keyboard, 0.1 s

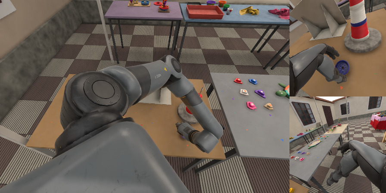R 503 404 -161, 7 67 74, 100 -6 -4, 96, tips 17 -13 122, 29 106 124, 6 107 125, -18 107 121. L 240 735 304, 16 98 11, 56 0 -83, 71, tips 17 -3 124, 28 -91 125, 6 -91 125, -13 -40 66. Base. Head 56 52. Camera 778, 0 79 62, 100 0 0

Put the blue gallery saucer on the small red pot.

L> d1 f7 w1 x1 thumb 0 4 0 index 0 -3 0 middle 0 -4 -1
